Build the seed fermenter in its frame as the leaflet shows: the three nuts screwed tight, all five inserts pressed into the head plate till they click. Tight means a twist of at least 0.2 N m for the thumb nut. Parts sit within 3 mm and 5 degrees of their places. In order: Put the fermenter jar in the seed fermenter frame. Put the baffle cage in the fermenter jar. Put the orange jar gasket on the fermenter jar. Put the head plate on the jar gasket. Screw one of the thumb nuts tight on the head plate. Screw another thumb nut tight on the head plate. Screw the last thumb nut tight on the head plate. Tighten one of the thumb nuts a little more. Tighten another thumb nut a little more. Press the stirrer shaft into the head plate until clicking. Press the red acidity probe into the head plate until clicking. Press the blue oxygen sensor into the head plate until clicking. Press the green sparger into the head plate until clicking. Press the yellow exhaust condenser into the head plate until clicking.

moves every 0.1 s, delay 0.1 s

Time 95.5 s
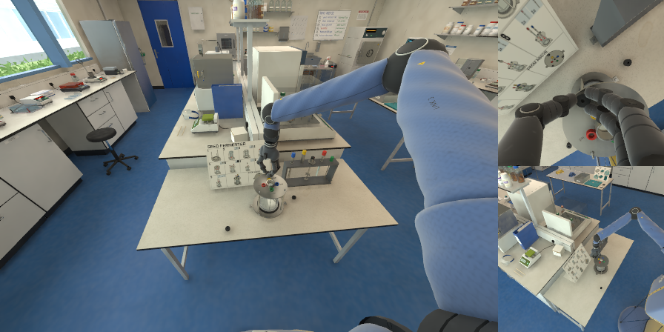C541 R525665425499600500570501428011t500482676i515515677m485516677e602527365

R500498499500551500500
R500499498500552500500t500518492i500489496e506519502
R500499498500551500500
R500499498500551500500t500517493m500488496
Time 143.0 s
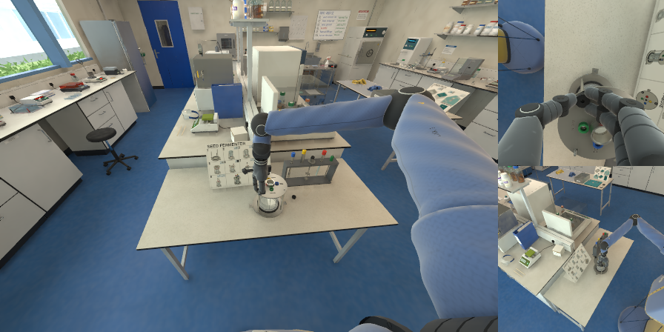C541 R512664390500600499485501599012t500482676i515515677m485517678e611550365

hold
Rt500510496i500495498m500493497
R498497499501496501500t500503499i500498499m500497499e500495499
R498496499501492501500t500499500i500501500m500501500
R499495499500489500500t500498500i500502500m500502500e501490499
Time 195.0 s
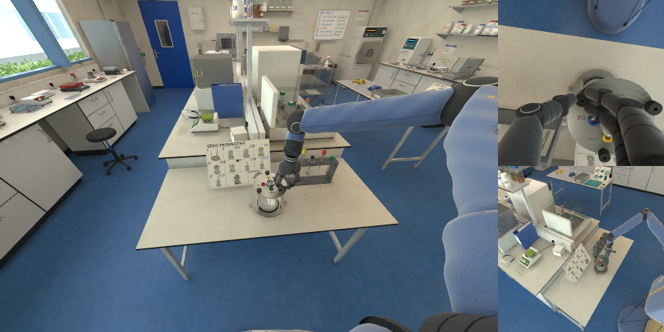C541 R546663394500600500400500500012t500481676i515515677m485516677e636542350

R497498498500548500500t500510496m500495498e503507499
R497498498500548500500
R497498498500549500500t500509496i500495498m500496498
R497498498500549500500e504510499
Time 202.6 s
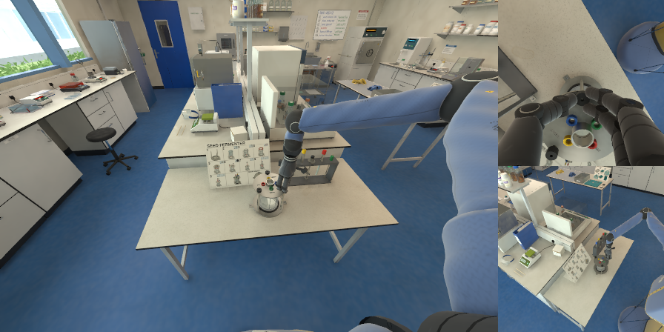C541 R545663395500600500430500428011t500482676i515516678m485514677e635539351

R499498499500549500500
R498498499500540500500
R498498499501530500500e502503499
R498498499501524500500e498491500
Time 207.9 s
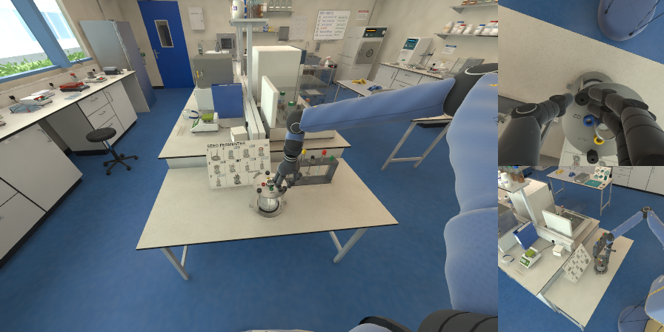C541 R546663395500600500406500467021t500478676i515521678m485521678e633534351

R499498500500503500500t500505500i500495500m500495500
R499498499500504500500i500495500m500495500
R499499499501507500500t500499500i500501500m500495500
R499499499501510500500t500506498i500496499m500497499
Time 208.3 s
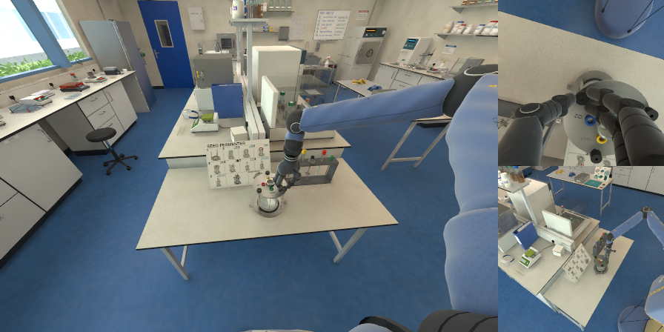C541 R546663395500600500404500473015t500480677i515518679m485515678e634535351

R499499498500512500500t500515494i500489496m500491496
R500499499500513500500t500524489i500482493m500485493
R499498499500514500500t500526487i500481491m500483492
R499498498500515500500t500525488i500480491m500483492e500502500
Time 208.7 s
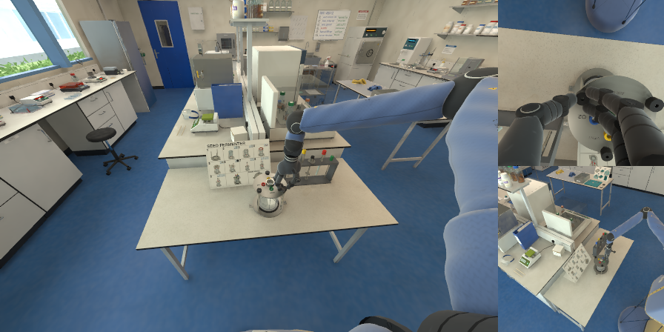C541 R546663395500600500400500491011t500482676i515517678m485514677e635536351

R499498499500511500500
hold
hold
R499498499500508500500
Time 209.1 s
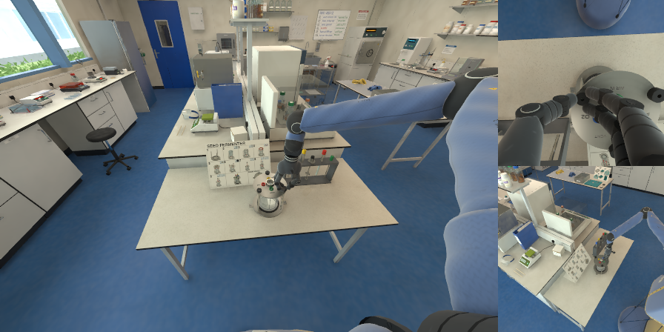C541 R546663395500600500400500500010t500482676i515517678m485513677e635536351

R499498498500515500500
R499498498500512500500
hold
hold
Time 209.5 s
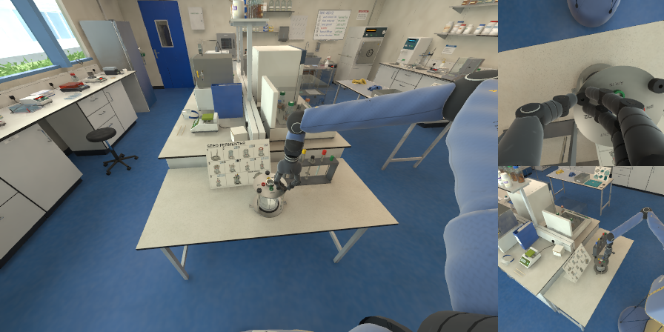C541 R546663395500600499401500514010t500482676i515517678m485514677e635537350

R499498499501514499500
R499498498501527499500e501505500
R499498498500530500500
R499498498500525500500
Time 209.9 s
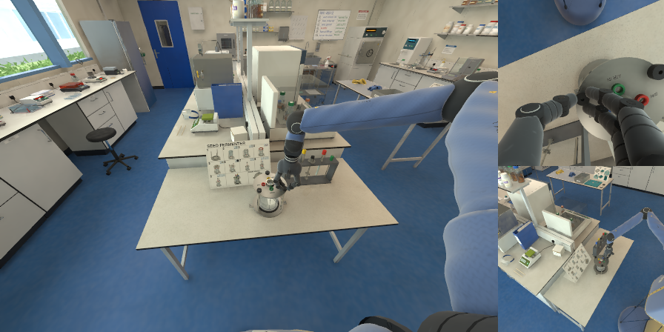C541 R546663394500600500409500541010t500482676i515517677m485514677e636538350

R499498498500516500500
hold
hold
hold
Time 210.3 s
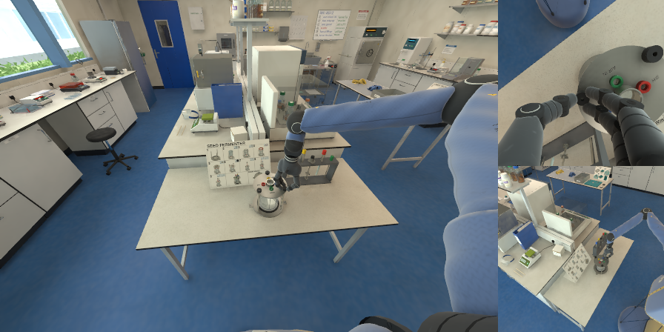C541 R546663394500600500415500553010t500482676i515517677m485514677e636539350

R498497498t500515494i500488496m500490496
R498497497t500503499i500498499m500498499
R498496497t500499500i500501500m500501500
R498496497t500498500i500502500m500502500
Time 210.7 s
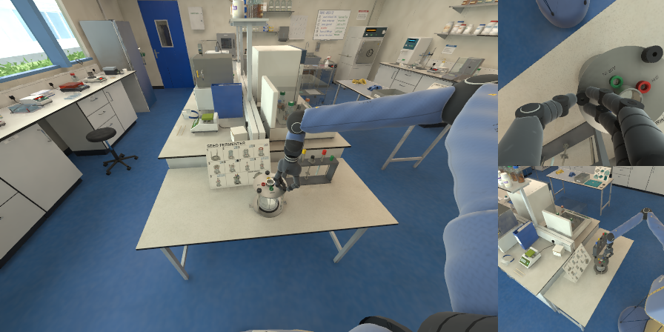C541 R546663394500600500415500553014t500480677i515518678m485516678e636539350

Rt500497500i500503500m500503500
R498496498t500494500i500506500m500507500
Rt500494500m500508500
Rt500496500
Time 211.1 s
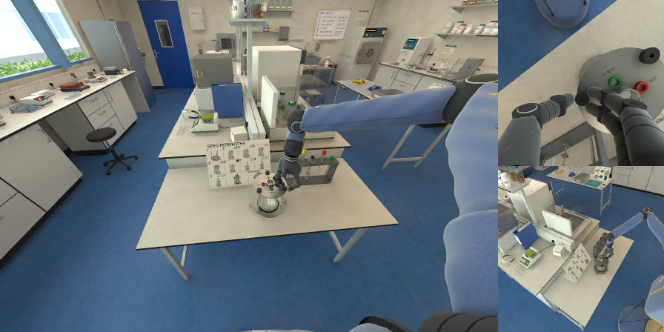C541 R546662394500600500415500553025t500475677i515523678m485522678e636539350

Rt500499500m500503500
Ri500501500
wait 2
R498486498500498500500e501493498
R496471499500495500500e500484497
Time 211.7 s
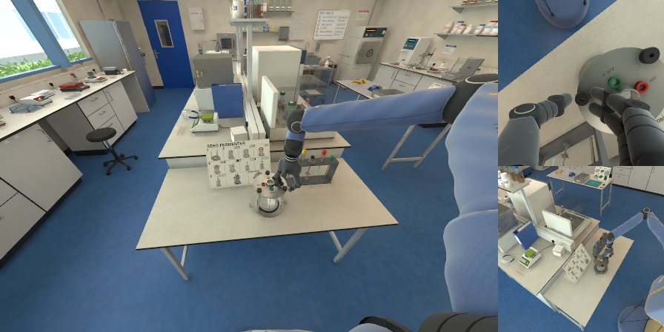C541 R546662394500600500415500553029t500473677i515525678m485525678e636538350

R489468499500483500500e495482500
R480476497500469499500e487484506
R474487497500459499500e479487511
R472494498500456500500e477490512
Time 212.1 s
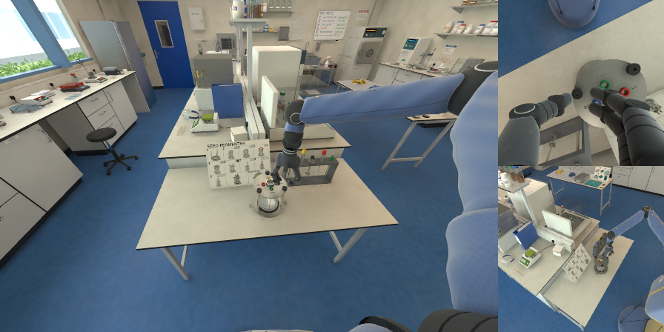C541 R540651394500600500403500524029t500473677i515525678m485525678e631530352

R473498498500455500500e478493512
R473498497500455500500e480494511
R473499497500454500500e478493511
R473499497500454500500e476494511
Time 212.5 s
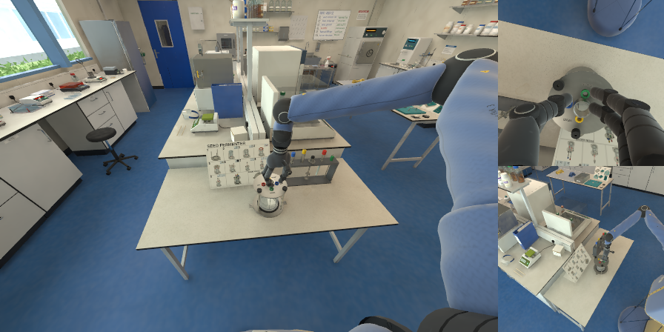C541 R531651393500600500406500467029t500473677i515525678m485525678e624527355

R472499497500455500500e476494511
R472499497500455500500e476494510
R474503498500458500500e476496510
R478507498500463500500e479499509
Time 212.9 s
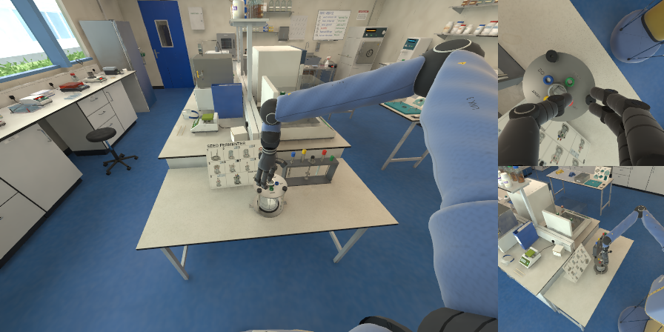C541 R518651392501600500453500412029t500473677i515525678m485525678e610523361

R484513498500473501500e484506508
R490519498500483501500e490512507
R495522498500492501500e495515506
R497520498501497500500
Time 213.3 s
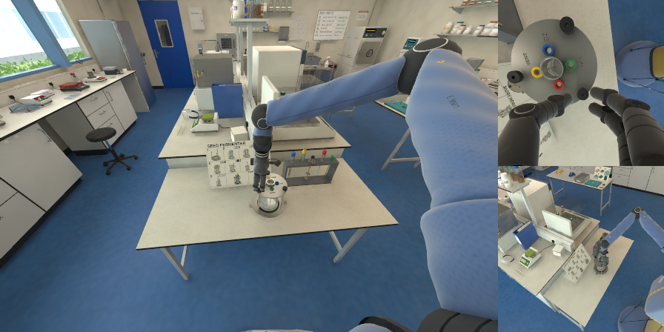C541 R512658392500600499486499401029t500473677i515525678m485525678e605526364

R499513498
hold
hold
hold
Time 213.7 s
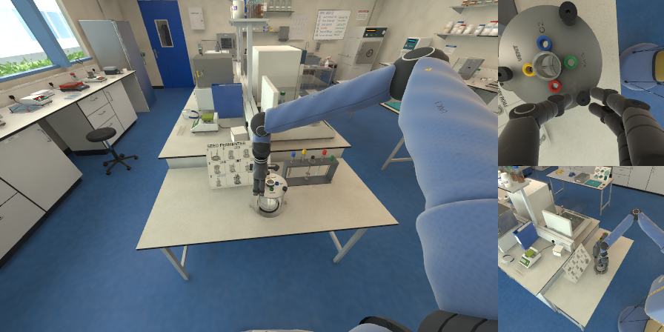C541 R512663392500600500487500401029t500473677i515525678m485525678e604528365

R498499498500503500500t500503500i500497500m500498500
R498500498500506500500t500505500i500495500m500496500
R498500498500508500500t500505500i500495500
R498499499500508500500t500505500i500495500m500496500
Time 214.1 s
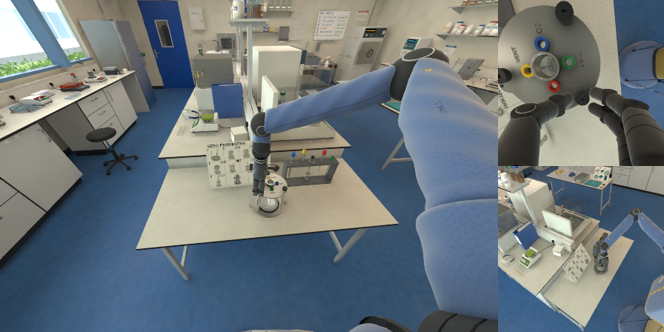C541 R512663391500600500482500402023t500477677i515522678m485523678e604529365

R498498499500510500500t500505500i500495500m500496500
R499498499500513500500t500500499i500498500m500496500
R499498499500514500500t500499499i500500499m500496500
R499499499500515500500m500496500
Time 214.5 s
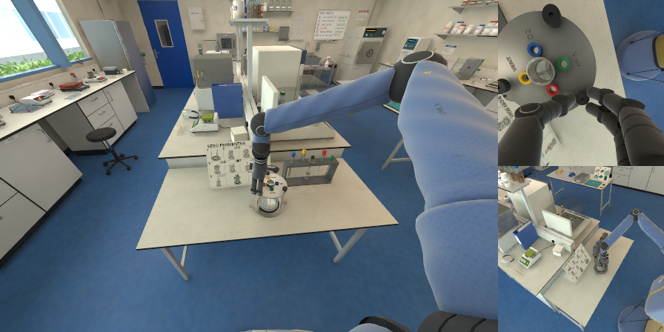C541 R512663391500600500466500406017t500479677i515519679m485518678e605531365

R499499499500519500500m500496500e502505500
R500499499500523500500i500499500m500501500
R500498499500524500500t500508497i500493498m500495498
R499499499500524500500t500517493i500486495m500488495
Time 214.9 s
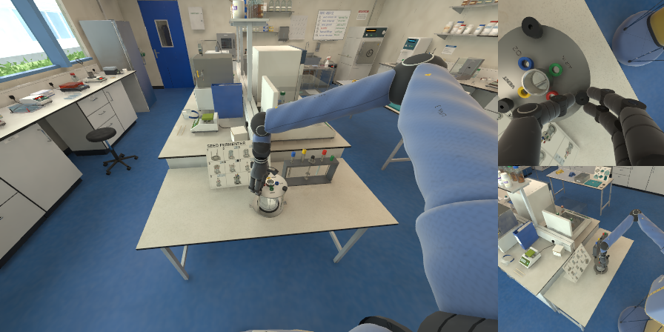C541 R512663392500600500440500420017t500478676i515519678m485516678e606532365

R499499499500525500500t500524489i500480492m500481492e503506500
R500498499501525500500m500484493
R499498499501524499500t500523490
R499498499500524500500t500518493i500485495m500489496
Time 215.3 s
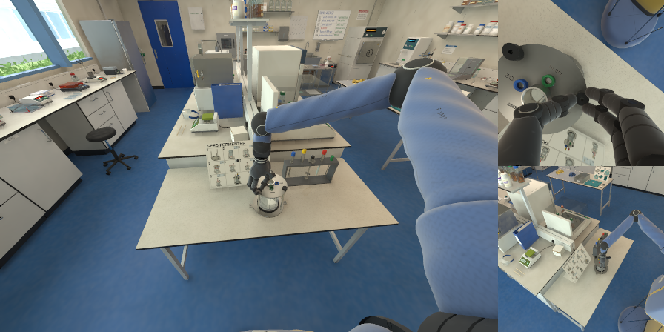C541 R512663391500600500416500446011t500481675i515517677m485513677e607534365

R499498498500524500500t500515494i500487495m500490496
R500498498500525500500t500518492i500485494m500489495e503506500
R499498498500525500500t500517493i500485494m500489495
R499498498500525500500t500515494i500487495m500490496
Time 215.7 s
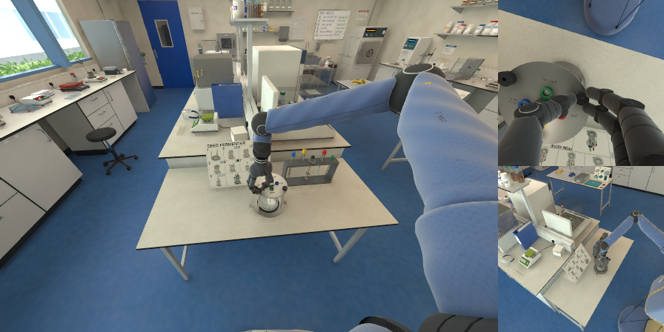C541 R513663391500600500402500479011t500481675i515517677m485513677e608537365

R499498498500524500500
R499498498500524500500t500518492i500485494m500488495
R499498498500525500500t500521491i500483493m500486494e501506500
R499498498500525500500t500523489i500481492m500484493e500503500
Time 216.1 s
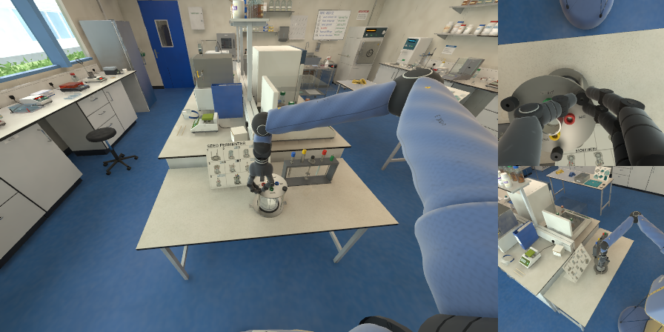C541 R513663391500600500401500514011t500481676i515517677m485513677e610540365

R499498498500525500500e496492500
R499498498500523500500e498489499
R499498497500518500500m500487494
R499498498500513500500
